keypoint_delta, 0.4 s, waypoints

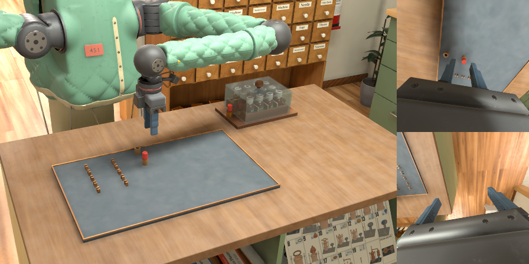R -577 577 1053, 0 100 0, -83 0 -56, 110. L -112 737 1304, 0 100 0, 46 0 -89, 34. Base. Camera 861, 2 50 87, 100 -4 0

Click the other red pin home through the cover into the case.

R500500500 L482508479499500499499501499 B500500500
